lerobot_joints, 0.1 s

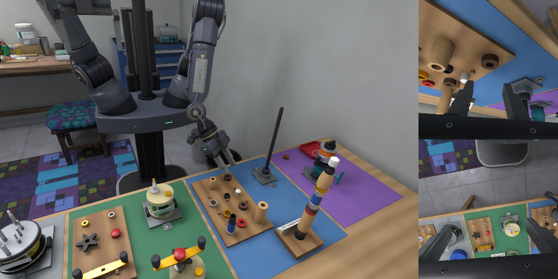R joints -29 5 0 84 -17 100 27, 364 -150 441, 0 0 -100, 0 100 0, 110. L joints -25 51 -16 113 -99 38 143, 516 208 65, 50 40 -77, -62 78 0, 43. Torso joints 495. Base. Camera 1049 -100 583, -77 32 -56, 35 93 6
{"right_j1.pos": -28.6, "right_j2.pos": 5.5, "right_j3.pos": 0.0, "right_j4.pos": 83.5, "right_j5.pos": -17.4, "right_j6.pos": 100.2, "right_j7.pos": 26.9, "right_grip.pos": 100, "left_j1.pos": -24.6, "left_j2.pos": 50.6, "left_j3.pos": -15.9, "left_j4.pos": 113.3, "left_j5.pos": -99.3, "left_j6.pos": 38.3, "left_j7.pos": 142.6, "left_grip.pos": 39, "t1.pos": 495.4, "forward.pos": 0.0, "left.pos": 0.0, "turn_left.pos": 0.0}

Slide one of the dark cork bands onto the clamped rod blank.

{"right_j1.pos": -28.6, "right_j2.pos": 5.5, "right_j3.pos": 0.0, "right_j4.pos": 83.5, "right_j5.pos": -17.4, "right_j6.pos": 100.2, "right_j7.pos": 26.9, "right_grip.pos": 100, "left_j1.pos": -24.8, "left_j2.pos": 50.8, "left_j3.pos": -16.0, "left_j4.pos": 113.3, "left_j5.pos": -99.7, "left_j6.pos": 38.6, "left_j7.pos": 142.9, "left_grip.pos": 39, "t1.pos": 495.4, "forward.pos": -0.1, "left.pos": 0.0, "turn_left.pos": 0.0}
